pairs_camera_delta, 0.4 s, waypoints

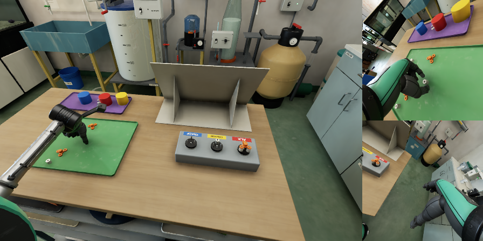R 417 91 300, 1 75 66, 29 -63 72, 96, tips 15 -12 123, 21 106 124, 4 106 125, -13 107 122, -28 104 102. L -385 71 693, -3 73 68, 64 54 -56, 14, tips 15 -27 125, 16 -68 126, 6 -44 74, -10 -40 66, -22 -39 59. Base. Head 17 39. Camera 531, -1 -75 -67

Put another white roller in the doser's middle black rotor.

R: position x=+0 y=+0 z=+0 thumb thumb_x=+0 thumb_y=+0 thumb_z=+0 | L: position x=+1 y=+3 z=+2 rotation rx=+0.0 ry=+0.0 rz=+0.0 grip=-12 thumb thumb_x=-1 thumb_y=-8 thumb_z=+0 index index_x=+0 index_y=+10 index_z=+0 middle middle_x=+0 middle_y=+0 middle_z=+0 ring ring_x=+0 ring_y=+0 ring_z=+0 little little_x=+0 little_y=+0 little_z=+0 | base forward=+0 left=+0 turn_left=+0.0
